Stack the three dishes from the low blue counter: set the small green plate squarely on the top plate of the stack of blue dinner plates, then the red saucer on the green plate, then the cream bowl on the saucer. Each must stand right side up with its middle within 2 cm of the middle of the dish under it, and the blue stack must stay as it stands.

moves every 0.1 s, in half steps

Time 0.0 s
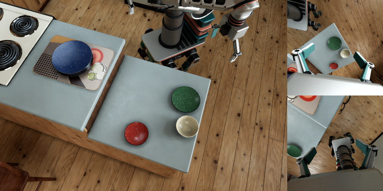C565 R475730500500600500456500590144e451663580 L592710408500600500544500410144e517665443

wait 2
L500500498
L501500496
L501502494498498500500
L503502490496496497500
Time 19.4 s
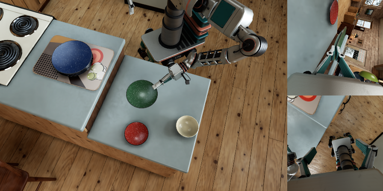C565 R475730500500600500456500590144e451663580 L515785396418533453474406479003e625704406

L384426505499512504500
L385426513499512504500
L386428521499514504500
L384432531500514502500
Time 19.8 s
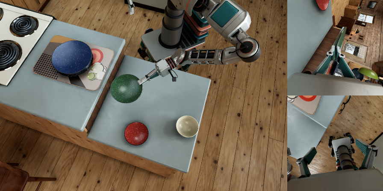C565 R475730500500600500456500590144e451663580 L494772398415532459473406481003e621710403

L385434539500516502500
L384438547500518502500
L385444554499518504500
L384452558497518504500
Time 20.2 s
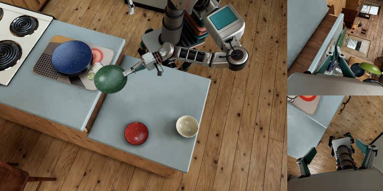C565 R475730500500600500456500590144e451663580 L476763404412533466471406483003e610722399

L386456562498518502500
L385462564498518502500
L385464568498520500500
L384472570496520499500
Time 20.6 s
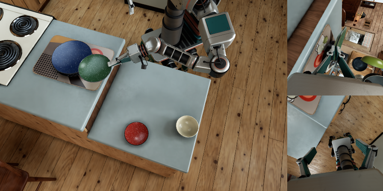C565 R475730500500600500456500590144e451663580 L453755416408533477469406487003e591735397

L384476570496520499500
L386482572496518499500
L388488572496518499500
L395498569496516499500
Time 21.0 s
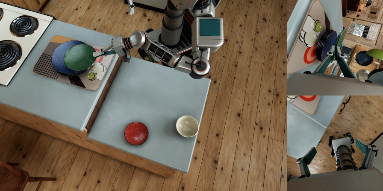C565 R475730500500600500456500590144e451663580 L433751429407534487466406493003e568741399

L404508563496514497500e399508525
L424528545497510493500
L448544527498508490500
L472556512500504488500
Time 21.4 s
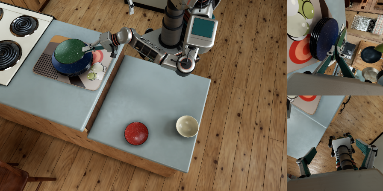C565 R475730500500600500456500590144e451663580 L418755438408538494462408498003e552742403

L490554502502502488500
L498542500
L500528500501500496500
L500516500
